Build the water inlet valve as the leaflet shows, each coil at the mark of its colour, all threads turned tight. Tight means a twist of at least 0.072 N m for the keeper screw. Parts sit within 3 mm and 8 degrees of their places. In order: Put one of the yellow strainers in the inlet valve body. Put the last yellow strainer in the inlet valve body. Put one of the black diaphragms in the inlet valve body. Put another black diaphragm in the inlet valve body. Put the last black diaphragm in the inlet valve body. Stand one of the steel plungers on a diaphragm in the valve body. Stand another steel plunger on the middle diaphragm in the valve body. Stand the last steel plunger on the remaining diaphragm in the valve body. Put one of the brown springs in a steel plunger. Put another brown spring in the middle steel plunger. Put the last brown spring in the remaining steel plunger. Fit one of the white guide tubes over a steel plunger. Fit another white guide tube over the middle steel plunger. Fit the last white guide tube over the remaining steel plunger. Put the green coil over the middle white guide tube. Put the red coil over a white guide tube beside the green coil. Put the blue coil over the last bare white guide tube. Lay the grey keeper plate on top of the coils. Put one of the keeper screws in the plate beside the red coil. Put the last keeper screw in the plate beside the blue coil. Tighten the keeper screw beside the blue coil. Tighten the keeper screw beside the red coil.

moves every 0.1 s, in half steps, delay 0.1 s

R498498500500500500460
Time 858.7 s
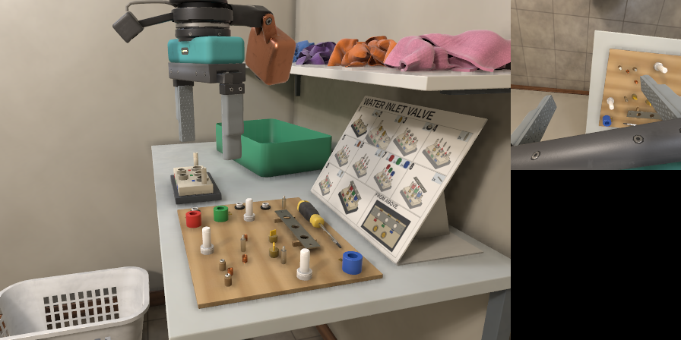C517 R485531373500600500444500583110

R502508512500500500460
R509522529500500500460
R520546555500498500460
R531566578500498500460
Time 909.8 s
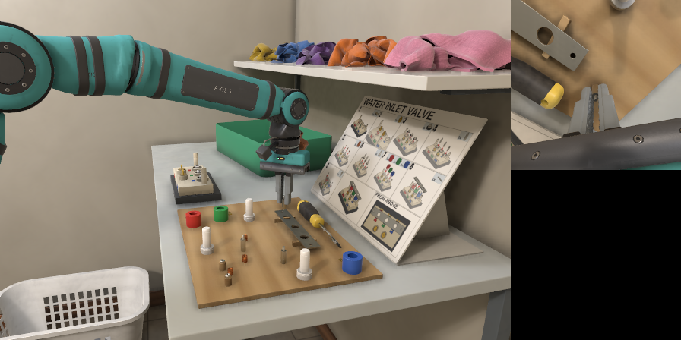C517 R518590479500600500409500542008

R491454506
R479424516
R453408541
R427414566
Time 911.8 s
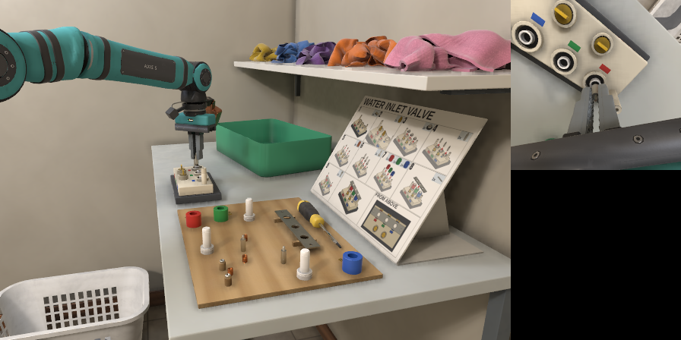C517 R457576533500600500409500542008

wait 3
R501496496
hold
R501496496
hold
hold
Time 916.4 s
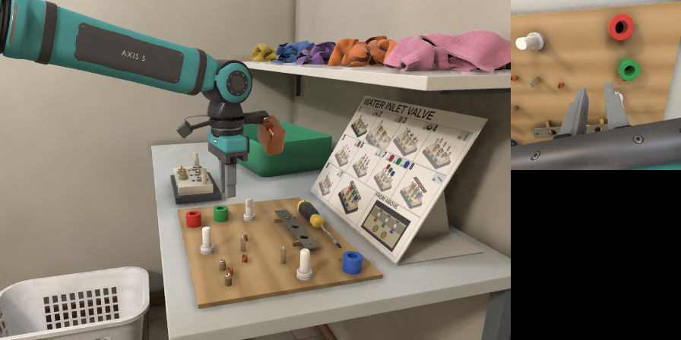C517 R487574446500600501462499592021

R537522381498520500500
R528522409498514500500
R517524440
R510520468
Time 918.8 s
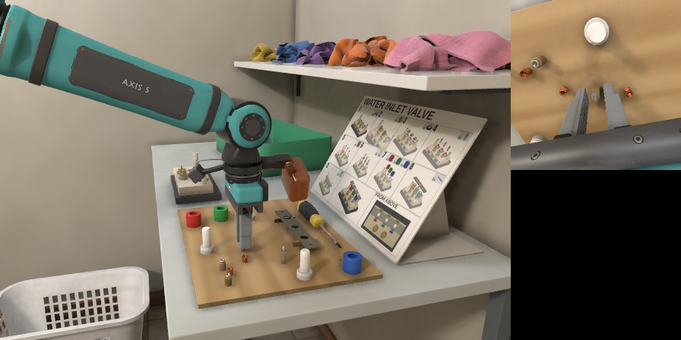C517 R494590424500600500474500596021

R498498498500500498479
hold
hold
hold
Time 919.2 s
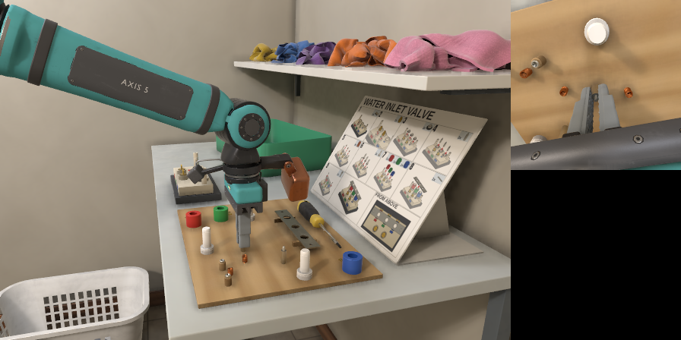C517 R494590424500600500474500596009

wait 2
R500492500
R498482502
R496456511
R488428525
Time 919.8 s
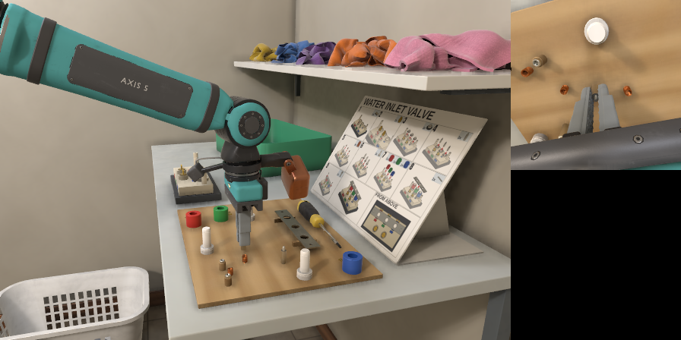C517 R494588424500600500474500596008

R478410557
R468410589
R461426619
R455444632
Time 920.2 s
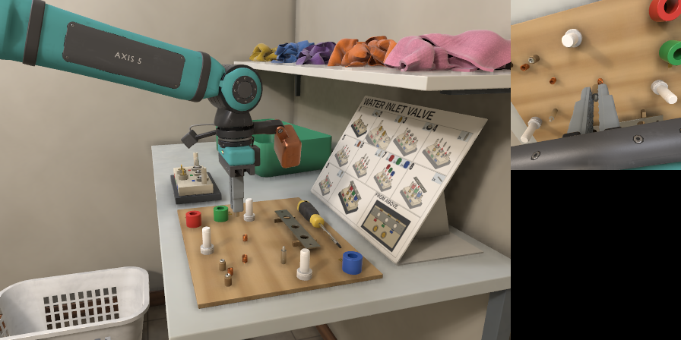C517 R490574435501600500474501596008

R452460639
R451468641
R451478641
R451484643
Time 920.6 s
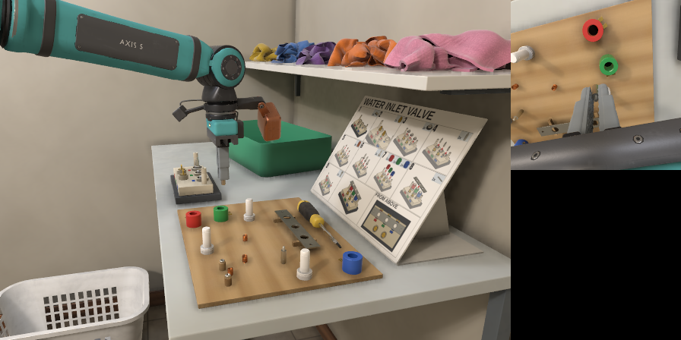C517 R482567460501600499474501596008

R451490643
R453492643
R453496643
R453502643
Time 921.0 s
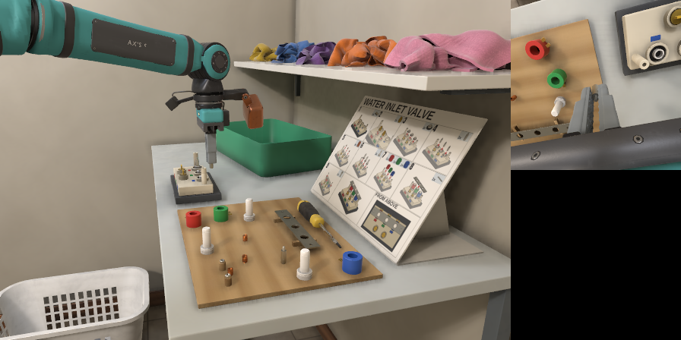C517 R473565486501600499474501596008

R453510641
R453520633
R462532613
R469542587
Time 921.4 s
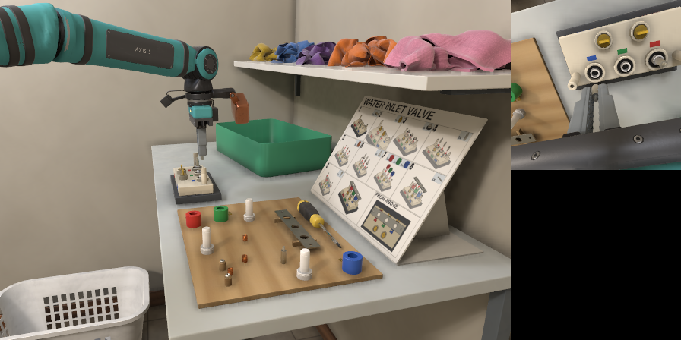C517 R464567511501600499474501596008

R483546552
R490540524
R499524504
R500508498
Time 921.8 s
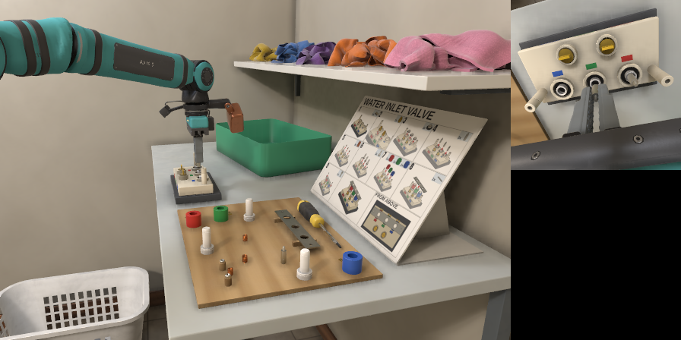C517 R461575521501600500474501596008

hold
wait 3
R501496496
hold
hold
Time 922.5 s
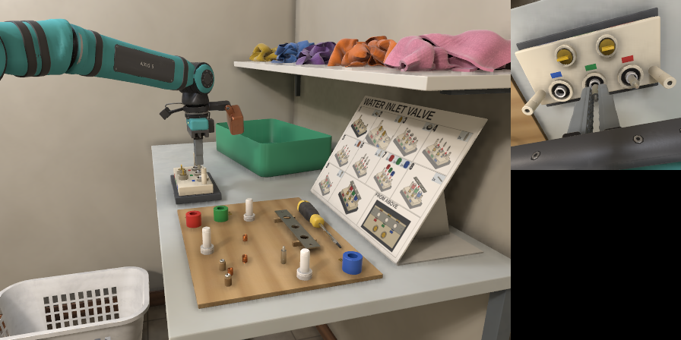C517 R461576521501600500474500596008

hold
R499498496
R499502496
R499506496
R500506498
hold
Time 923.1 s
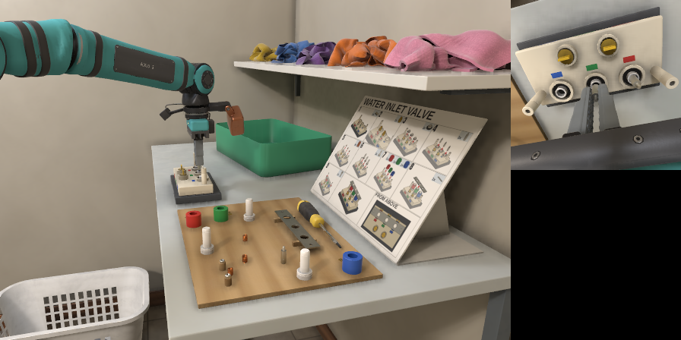C517 R461577521500600500474500596008

R500500498
R500500498
R499502496
R499504496
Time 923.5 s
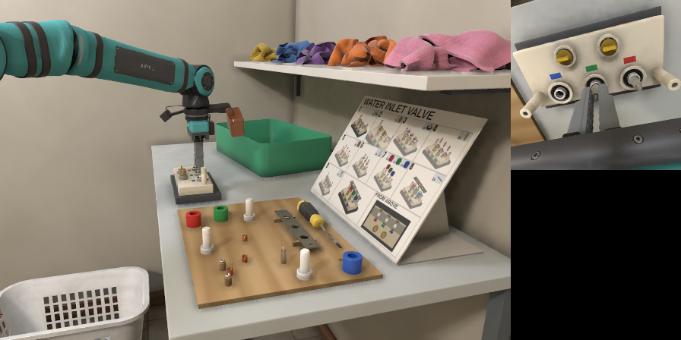C517 R461578521501600500474500596008

R499506496
R500506498
R500504498
hold
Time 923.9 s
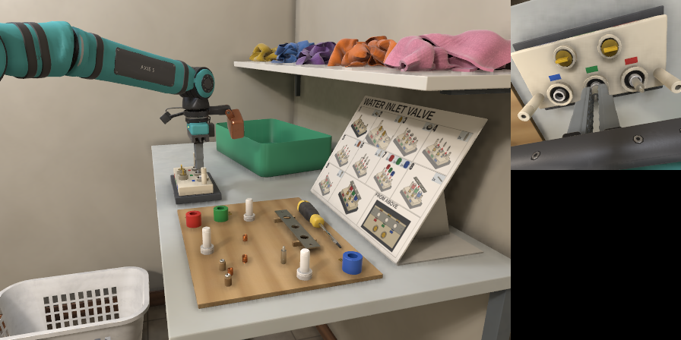C517 R461579520501600500474500596008

hold
R500498498500500500512
hold
hold
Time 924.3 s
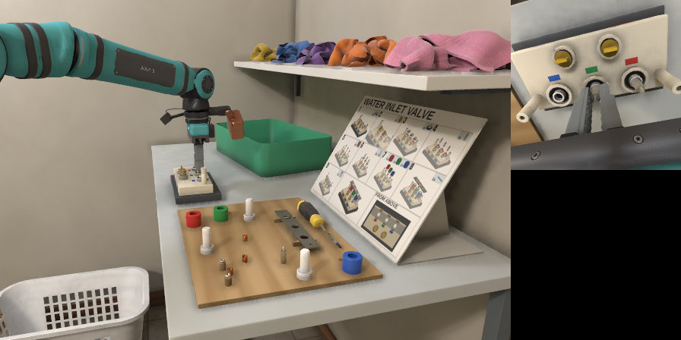C517 R461580521501600500474500596021

hold
R499492496
R499474496
R501454494
R508444478
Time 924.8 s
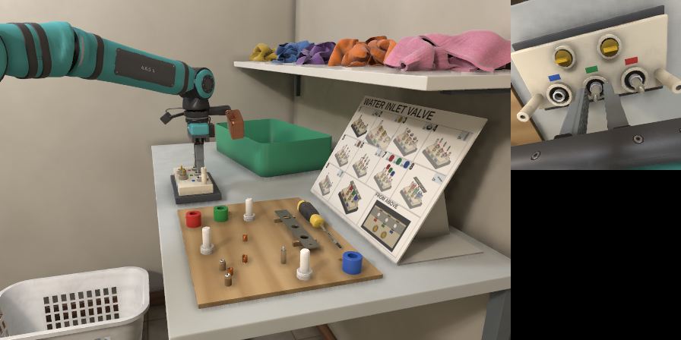C517 R461579520500600500474501596020

R520446454
R536458418
R549472391
R556486374
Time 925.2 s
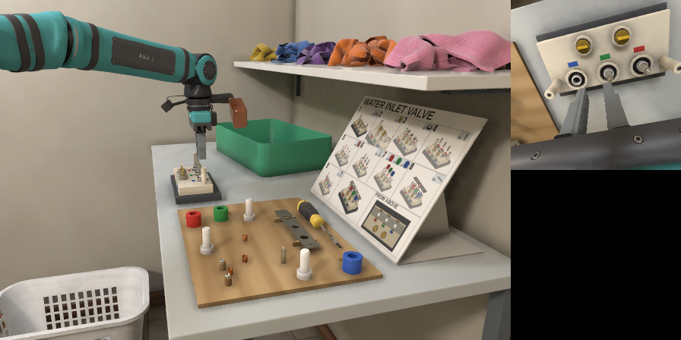C517 R464570514501600500474500596020

R559494367
R560500365500500500500
R560504365
R560508365
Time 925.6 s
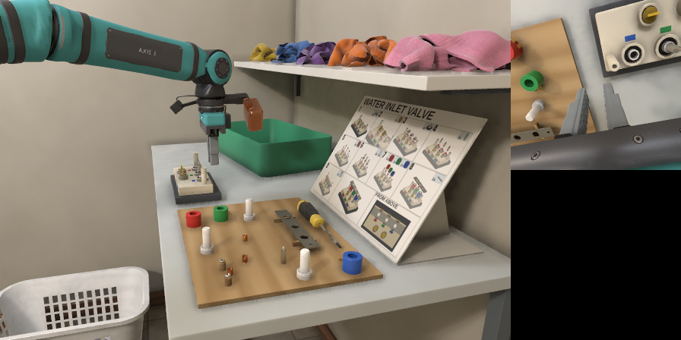C517 R475569491500600500474500597020

R559510365
R560510365
R560510365
R561510367
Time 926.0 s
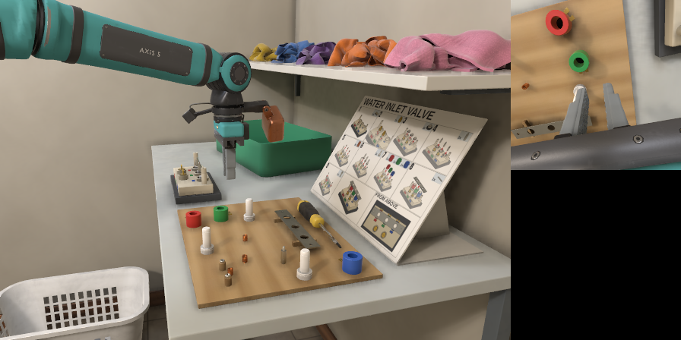C517 R487571467500600500474500597020

R559510367
R559512367
R559514367
R559516369
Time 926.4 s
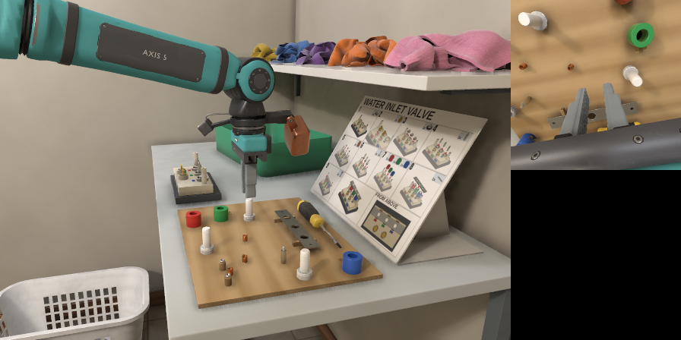C517 R498573443500600500474500597020

R556518376
R549520389
R540520409
R527522438
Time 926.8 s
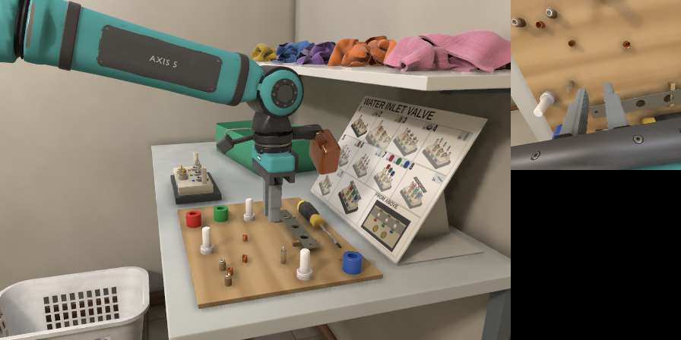C517 R509576421500600501474499597020

R516522465
R505516485
hold
hold
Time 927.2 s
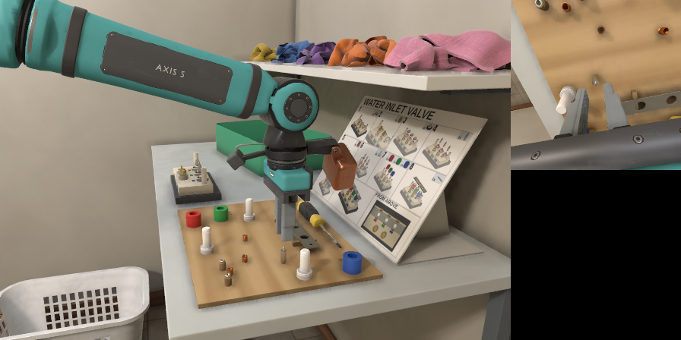C517 R513581412500600500474500597020

hold
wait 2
R496498503
hold
R496498503
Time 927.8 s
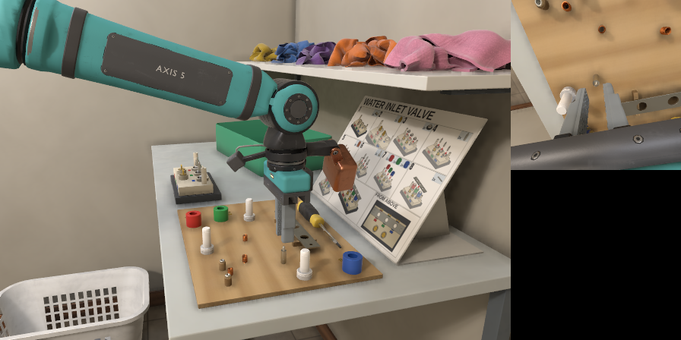C517 R513581412500600500474500597020

hold
hold
R498516500
R498536500
R498548498
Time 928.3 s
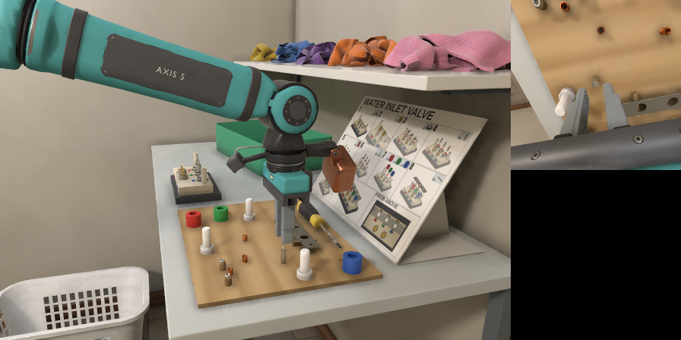C517 R513583413500600500474500597020

R498542498
R498524498
hold
hold
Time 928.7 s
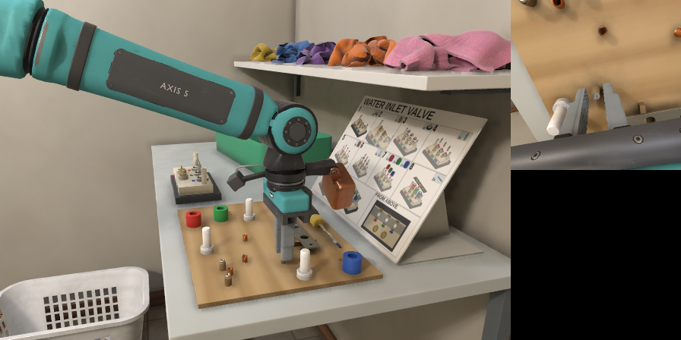C517 R513590412500600500474500597020

hold
R498498500500500500479
hold
hold
hold
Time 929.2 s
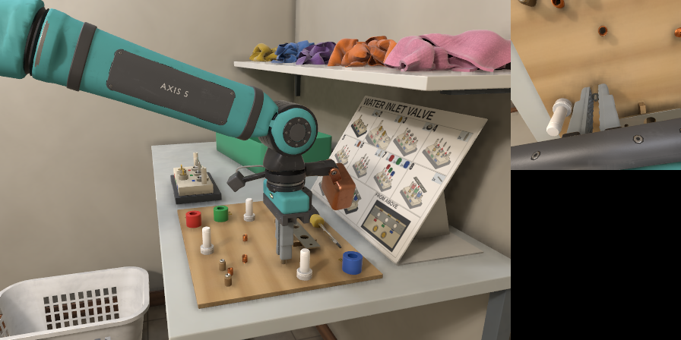C517 R513590412500600500474500597009

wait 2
R498492500
R496484503
R494456509
R486428523
R473410550
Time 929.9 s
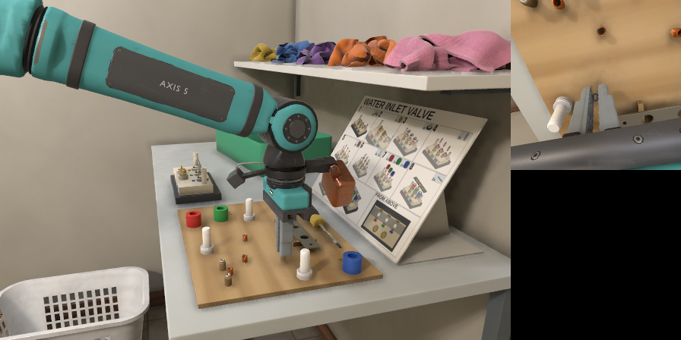C517 R513587413500600500474500597008

R460408579
R448420603
R442434616
R437450623
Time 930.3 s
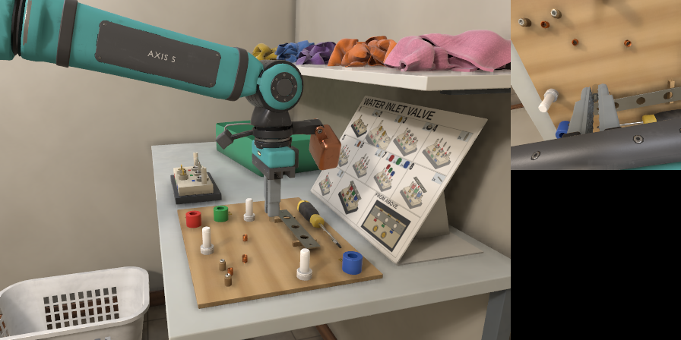C517 R507572425500600500474501597008

R436460628
R434470630
R434474630
R434480630
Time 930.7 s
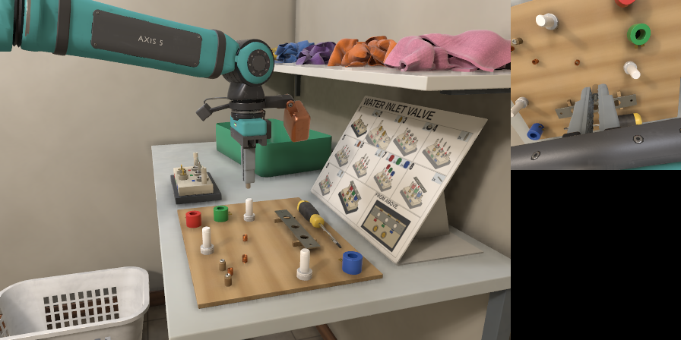C517 R495564447500600499474501596008

R434480630
R434486630
R434490630
R434498630
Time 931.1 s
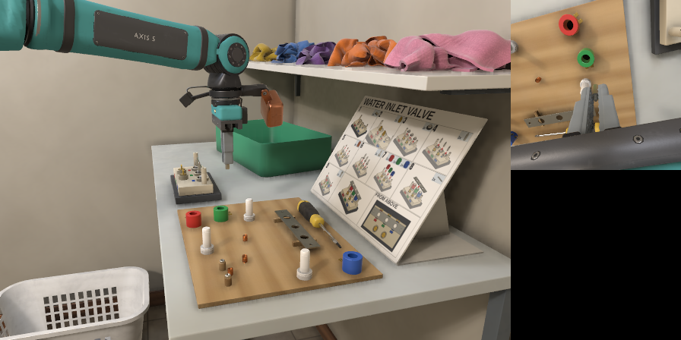C517 R483561471500600499474501597008

R436504630
R438520625
R442536616
R454554590
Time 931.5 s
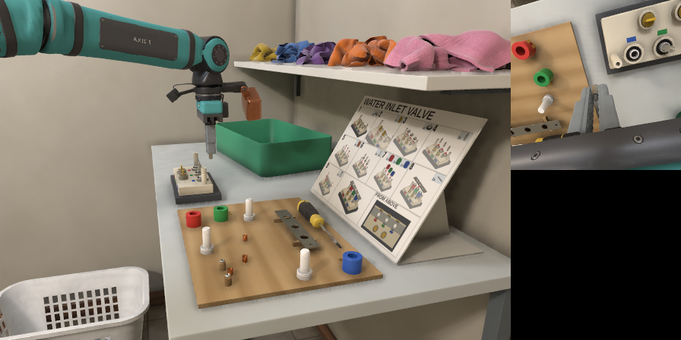C517 R471562494500600499474501596008

R469562563
R483558532
R494544511
R498524500
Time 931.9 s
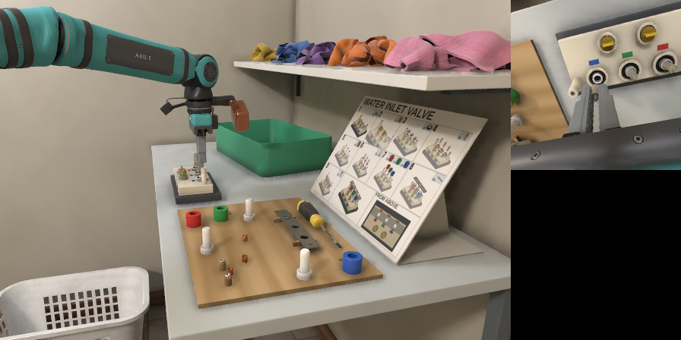C517 R464572508500600499474501597008

hold
R500500498
hold
hold
hold
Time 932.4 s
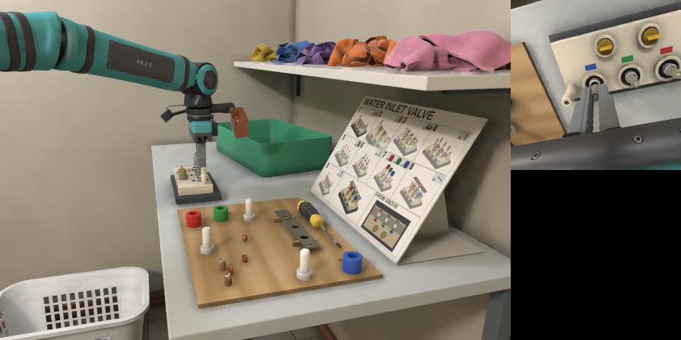C517 R464576508500600500474500597008

hold
R501496494
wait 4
R500500498
R500504498
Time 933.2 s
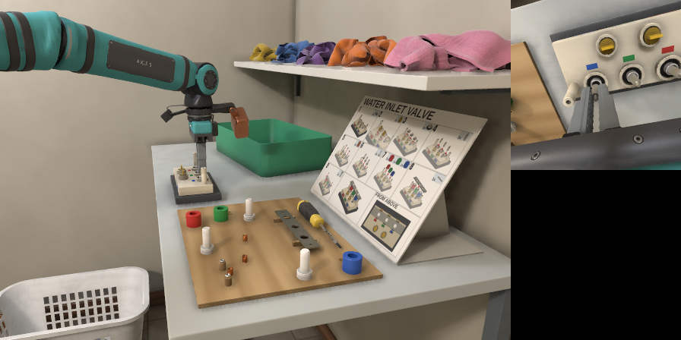C517 R464576508500600500474500597008

R500506498
R500504498
R500502498
R500502498
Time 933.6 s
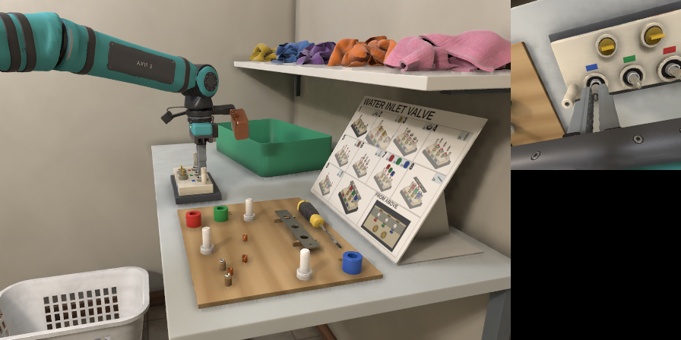C517 R464577508500600500474500597008

R500502498
R499504496
R499506496
R499506496
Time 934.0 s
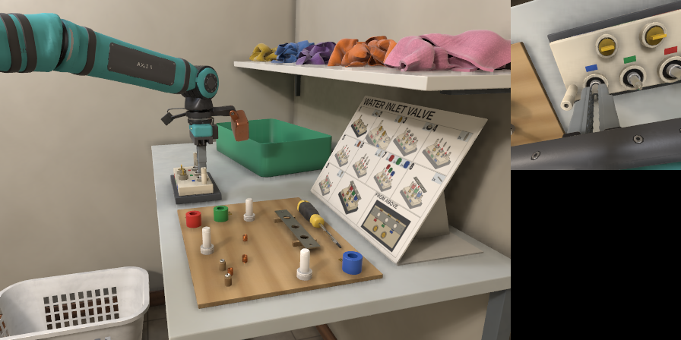C517 R464578508500600500474500597008

R500504498
hold
hold
hold
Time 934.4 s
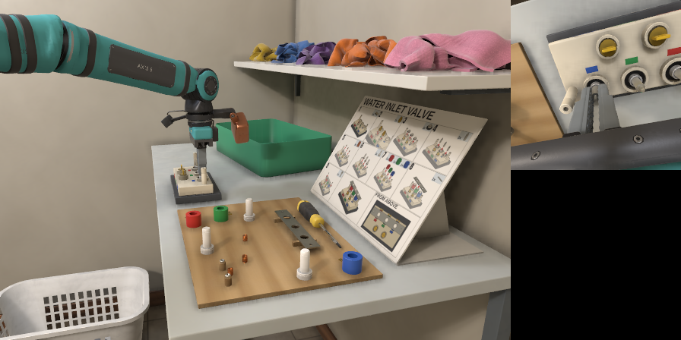C517 R464579508500600500474500597008

R500498498500500500512
hold
hold
hold
R499484496
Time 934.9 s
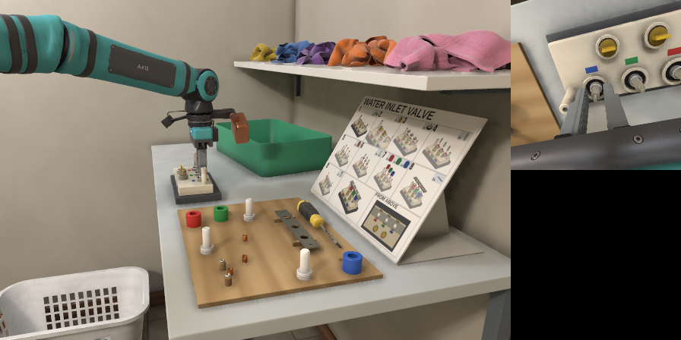C517 R464580508500600500474500597020

R499464496
R502442489
R509430474
R522436443
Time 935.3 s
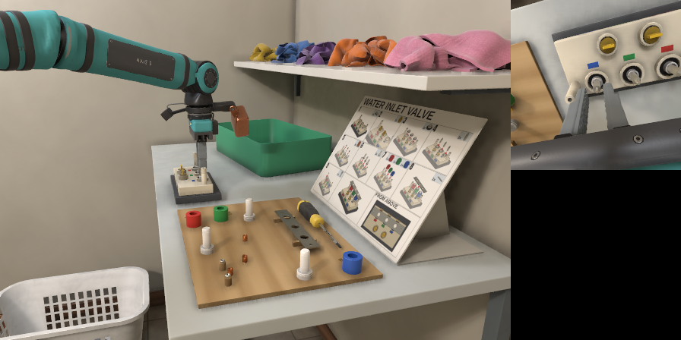C517 R465573507500600500474500597020

R536456406
R547482378
R552504364
R554518362
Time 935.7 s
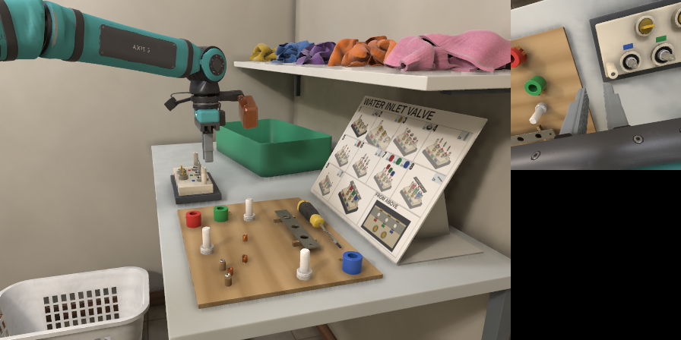C517 R472567491500600500474500597020

R554528362
R554532362
R552536362
R552538364
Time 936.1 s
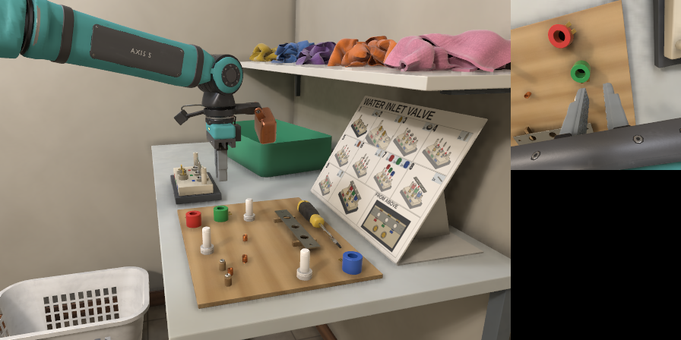C517 R482572466500600500474500597020

R551540367
R547540378
R540540395
R528536422
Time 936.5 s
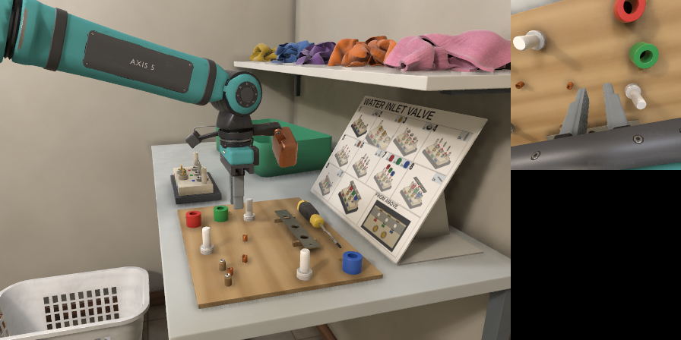C517 R491580443500600500474500597020

R518534452
R508526476
R502514491
hold
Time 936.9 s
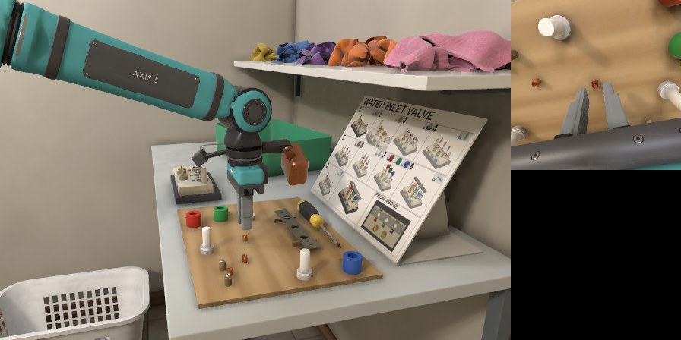C517 R495586435500600500474500597020

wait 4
R498498500
hold
hold
R498512500
R498528500
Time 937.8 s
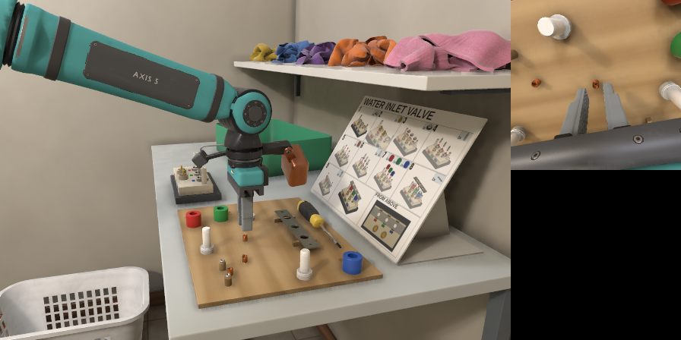C517 R495586435500600500474500597020

R498536500
R500530500
R500516498
hold
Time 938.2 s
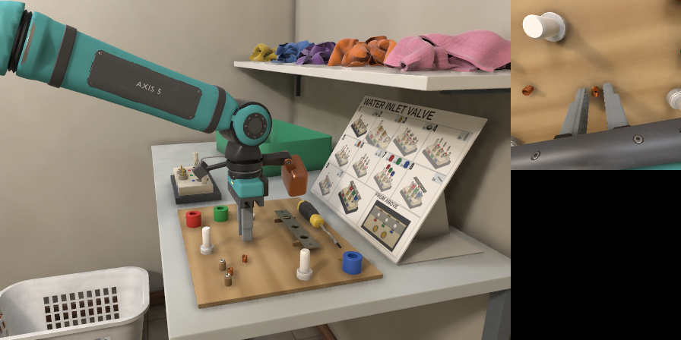C517 R495592435500600500474500597020

hold
hold
R498498500500500500487
hold
hold
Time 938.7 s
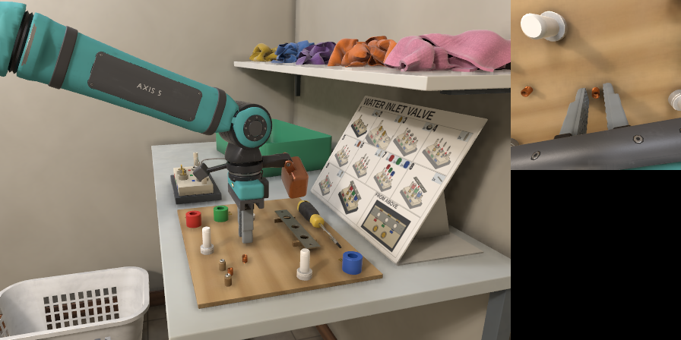C517 R495592435500600500474500597013

hold
hold
R498498500502500500497
R498498500502500500505
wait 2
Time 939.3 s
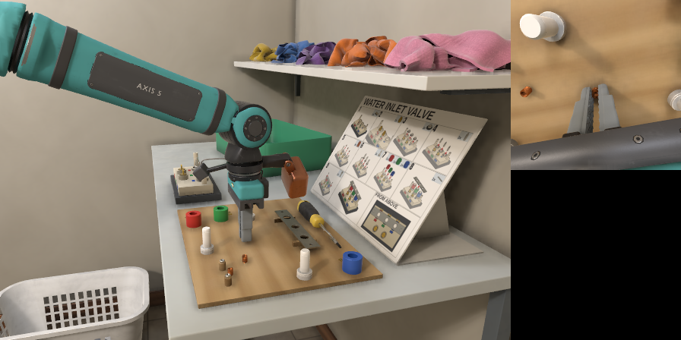C517 R495592435500600500474500597009

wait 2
R498492498
R498484500
R496456509
R490430524
R478412557
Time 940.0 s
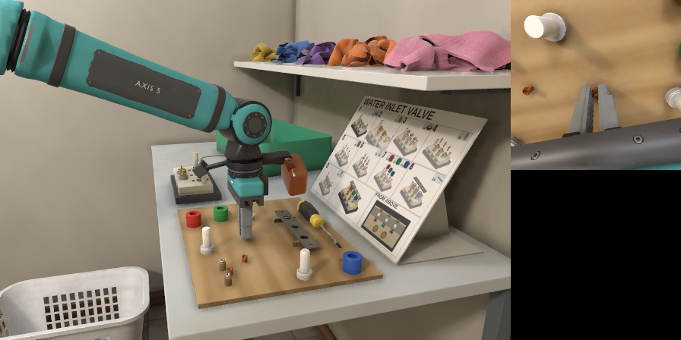C517 R495590435500600500474499597009

R465414588
R456428616
R451446629500500500500
R450462637
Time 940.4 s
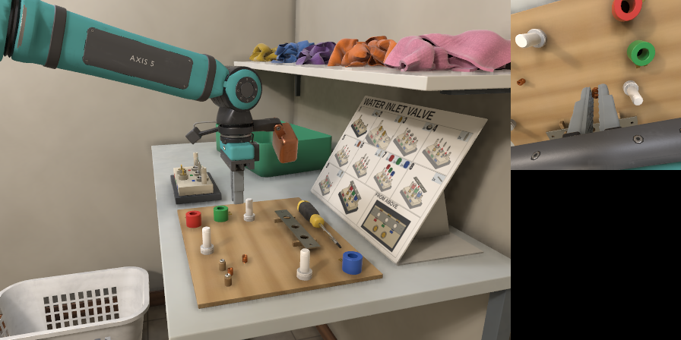C517 R490575449500600500474500597009

R448474640
R448482640
R446486640
R446490640
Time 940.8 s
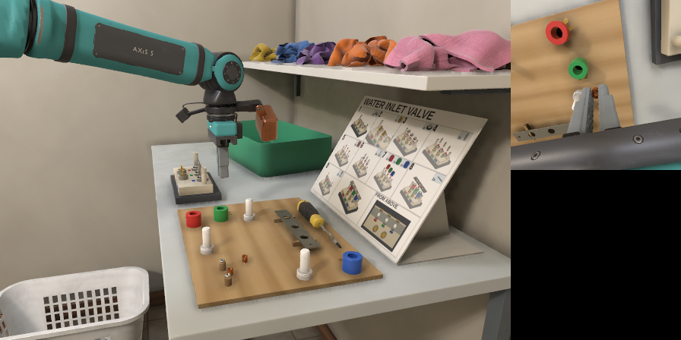C517 R480570474500600500474500597009

R446492640
R448494640
R448496640
R450496637
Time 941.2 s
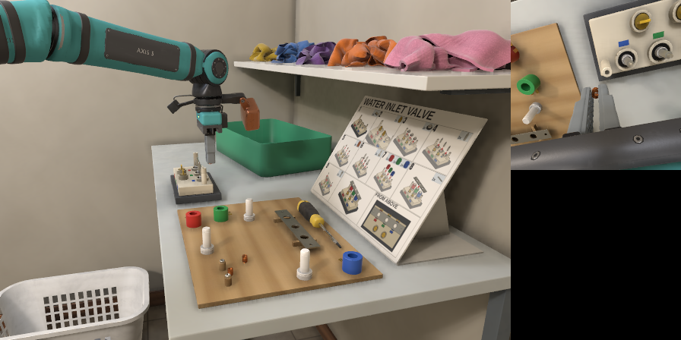C517 R471568499500600500474501597009

R451500633
R457502618
R463508598
R475514566
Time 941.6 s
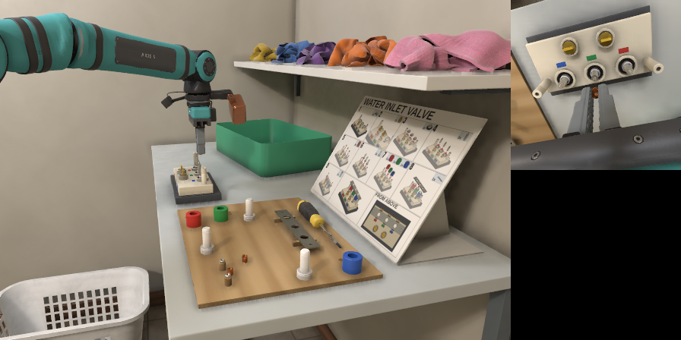C517 R461569524500600500474501597009

R485518537
R493512516
hold
hold
